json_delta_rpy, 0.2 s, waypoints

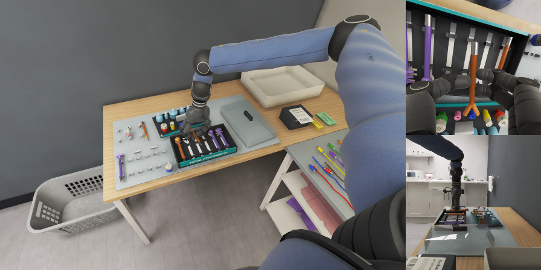R 727 -239 78, -1 15 -99, -9 98 15, 7, tips 0 -16 158, 15 13 160, -15 14 159. Camera 131 -37 754, 63 -26 -73, -38 -93 0

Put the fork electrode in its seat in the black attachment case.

{"arm": {"position": {"x": -23.4, "y": 30.3, "z": -15.8}, "rotation": {"roll": 1.2, "pitch": 0.4, "yaw": -7.2}, "grip": 0.02, "thumb": {"thumb_x": 0.0, "thumb_y": 2.0, "thumb_z": -0.9}, "index": {"index_x": 0.0, "index_y": -1.2, "index_z": -0.5}, "middle": {"middle_x": 0.0, "middle_y": -1.8, "middle_z": -0.8}}}
